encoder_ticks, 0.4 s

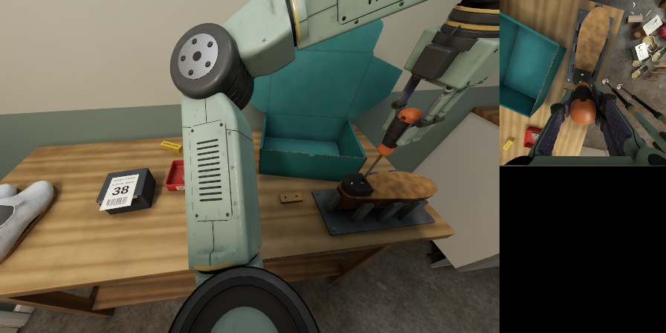R joints -11 124 62 93 54 110 -24, 503 -310 305, 3 -3 -100, -96 -28 -2, 31. Torso joints 618. Base. Head -4 46. Camera 236 -5 499, 69 -5 -72, -7 -100 0
1921,3457,2751,3109,2658,3297,1777,31,618,0,0,2048,2004,2572

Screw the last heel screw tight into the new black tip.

1931,3455,2760,3103,2664,3294,1786,22,618,0,0,2048,2002,2571
